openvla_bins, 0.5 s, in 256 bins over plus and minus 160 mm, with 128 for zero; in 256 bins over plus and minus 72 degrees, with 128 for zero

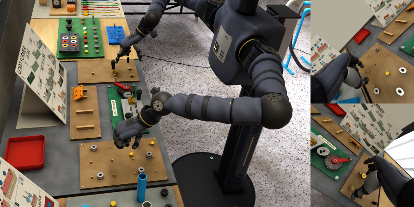R -126 -205 1546, -8 80 60, -95 11 -28, 72, tips 15 -12 123, 16 106 123, 6 44 74, -10 40 66, -22 39 59. L -96 142 1093, -7 80 60, 100 4 6, 19, tips 15 -23 124, 15 -71 126, 6 -44 74, -10 -41 66, -22 -39 60. Base. Camera 890, 8 -79 -60

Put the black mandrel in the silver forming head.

123 104 175 129 120 122 105 128 146 129 127 107 130 128 128 128 128 128 128 128 128 128 128 128 128 128 128 128 51 128 128 128 128 128 128 128 128 128 128 128 128 128 128 128 128 128 128
